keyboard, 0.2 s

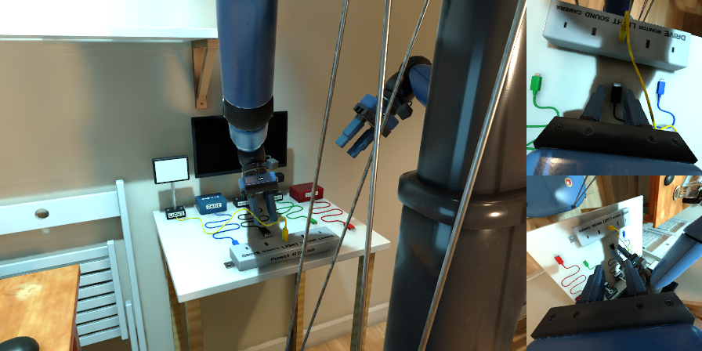R 204 215 833, -64 76 -5, -72 -63 -30, 36. L 6 426 871, 21 87 -45, -91 1 -41, 36. Base. Camera 1225, 0 33 95, 100 0 0

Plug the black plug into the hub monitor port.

L> a4 f1 s1
